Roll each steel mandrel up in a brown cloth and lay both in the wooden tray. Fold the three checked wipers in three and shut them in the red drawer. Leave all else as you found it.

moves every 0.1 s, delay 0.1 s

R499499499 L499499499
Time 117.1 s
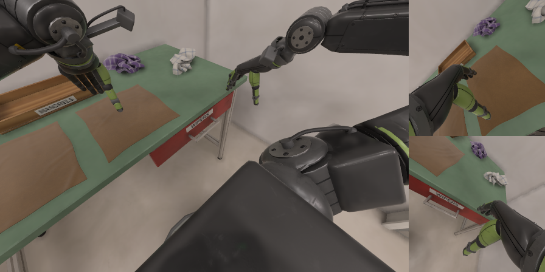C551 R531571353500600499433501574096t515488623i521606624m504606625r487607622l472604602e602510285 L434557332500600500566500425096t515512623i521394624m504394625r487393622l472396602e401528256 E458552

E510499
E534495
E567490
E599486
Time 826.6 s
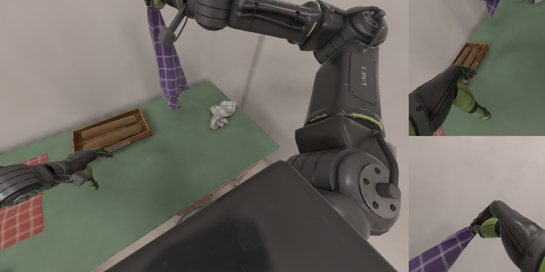C554 R462524376456550575438423516000t514544624i521549625m503552626r487547621l473549609e575531335 L407619298500600500501500400096t515512623i521394624m504394626r487393622l472396602e369552209 E470555

hold
hold
hold
hold
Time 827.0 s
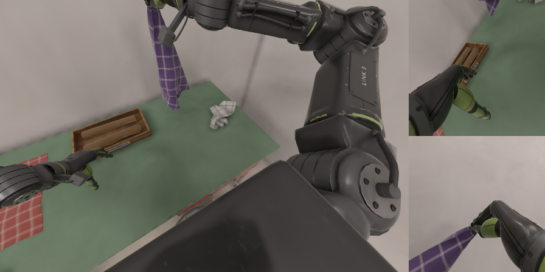C554 R462524376456550575438423516000t514544624i521549625m503552626r487547621l473549609e575531335 L407619298500600500501500400096t515512623i521394624m504394626r487393622l472396602e369552209 E470555

hold
hold
B498499500
B493497500
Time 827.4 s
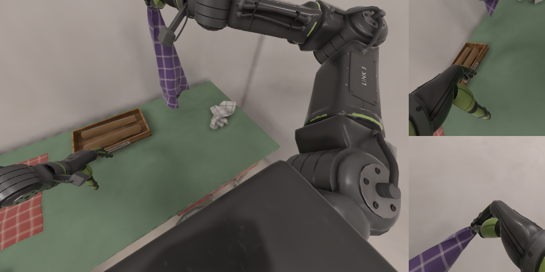C554 R462524376456550575438423516000t514544624i521549625m503552626r487547621l473549609e575531335 L407619298500600500501500400096t515512623i521394624m504394626r487393622l472396602e369552209 E470555

B485494500
B476490500
B469487501
R506497497 B462484501
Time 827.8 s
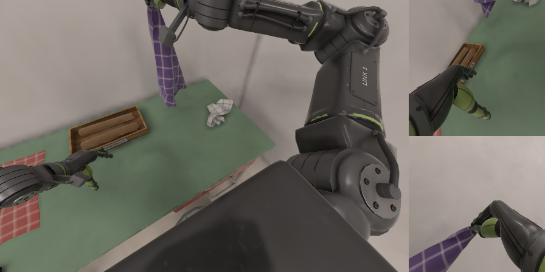C554 R463524376457550575438423516000t514544624i521549625m503552626r487547621l473549609e577531334 L407619297501600500501500400096t515512623i521394624m504394626r487393622l472396602e370552207 E470555

B455482501
B449480501
B445478501
B441476501
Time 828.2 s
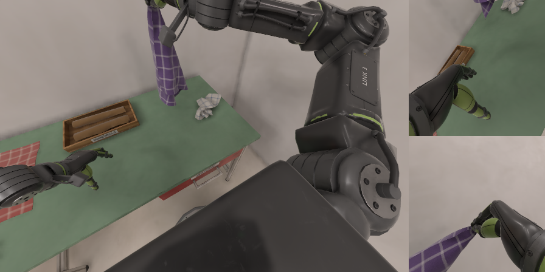C554 R463523376457550575438423516000t514544624i521549625m503552626r487547621l473549609e573531336 L407619298500600500501500400096t515512623i521394624m504394626r487393622l472396602e367552210 E470555

B438474501
B436474501
B436474501
B436474501
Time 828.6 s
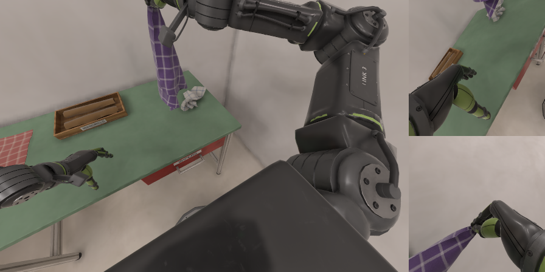C554 R462523376456550575438423516000t514544624i521549625m503552626r487547621l473549609e572531337 L407619298500600500501500400096t515512623i521394624m504394626r487393622l472396602e366552211 E470555

B437474501
B439475501
B443477500
B447478500
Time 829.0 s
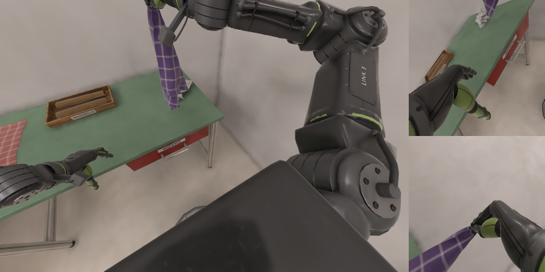C554 R462523377456550575438423516000t514544624i521549625m503552626r487547621l473549609e572531338 L406619298500600501501501400096t515512623i521394624m504394626r487393622l472396602e366552211 E470555

B452480501
B458483501
B465486501
B472489500
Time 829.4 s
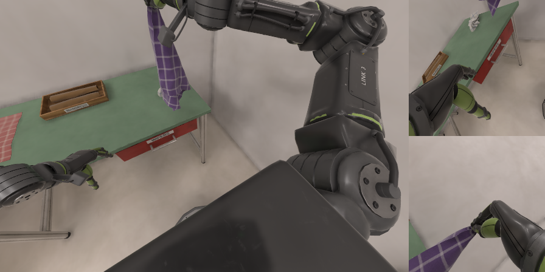C554 R462523377456550575438423516000t514544624i521549625m503552626r487547621l473549609e574531336 L406619299500600501501501400096t515512623i521394624m504394626r487393622l472396602e368552210 E470555

B479492500
B487495500
hold
hold
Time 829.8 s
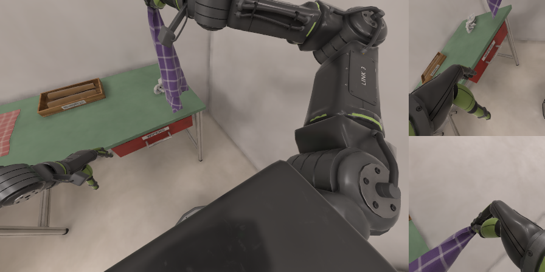C554 R462523377456550575438423516000t514544624i521549625m503552626r487547621l473549609e573531336 L406619299500600501501501400096t515512623i521394624m504394626r487393622l472396602e367552210 E470555

hold
hold
hold
hold
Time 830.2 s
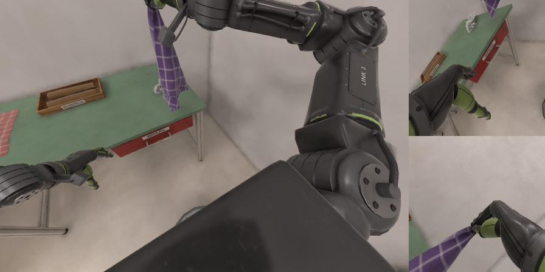C554 R462524376457550575438423516000t514544624i521549625m503552626r487547621l473549609e575531335 L407619298500600500501500400096t515512623i521394624m504394626r487393622l472396602e369552208 E470555

hold
hold
hold
hold
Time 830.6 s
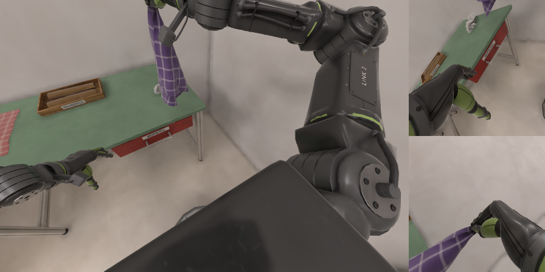C554 R462523376456550575438423516000t514544624i521549625m503552626r487547621l473549609e575531335 L406619298500600501501501400096t515512623i521394624m504394626r487393622l472396602e369552209 E470555

E502500
E519494
E548484
E579474
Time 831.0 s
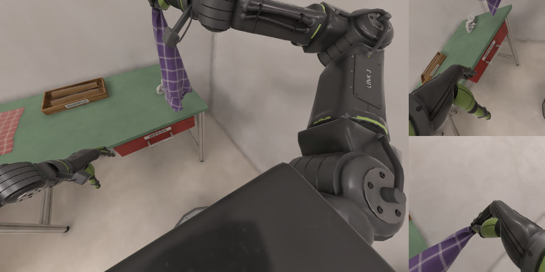C554 R468524377460550576439423518000t514544624i521549625m503552626r487547621l473549609e579531332 L409619302500600500497500400096t515512623i521394624m504394626r487393622l472396602e368552214 E472554

E597468
E595468
E571476
hold
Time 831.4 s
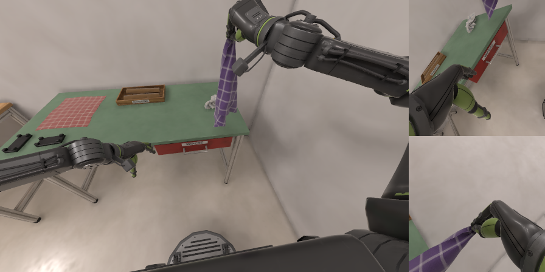C546 R525526376492550586451423540000t514544624i521549625m503552626r487547621l473549609e610533292 L442621329500600500459500409096t515512623i521394624m504394626r487393622l472396602e370554263 E495547

hold
hold
hold
hold
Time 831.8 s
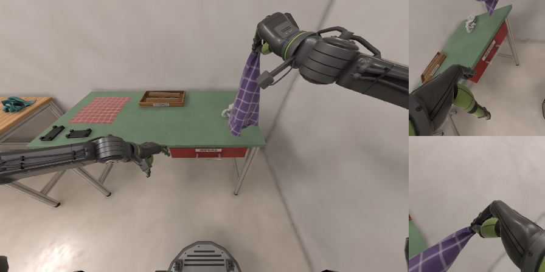C544 R538526373500550587454423545000t514544624i521549625m503552626r487547621l473549609e615534281 L451622333500600500450500413096t515512623i521394624m504394626r487393622l472396602e373555274 E500545

hold
hold
hold
hold
